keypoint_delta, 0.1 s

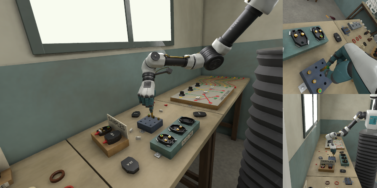R 24 272 609, -1 100 1, -23 0 -97, 1, tips 15 35 124, 16 57 125, 6 44 66, -9 41 58, -21 40 52. Base. Camera 375, -3 30 95, 100 9 0

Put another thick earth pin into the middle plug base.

R539495462500501494502501503t501511497i501489496m500500497r499501499l500500499 B500500500
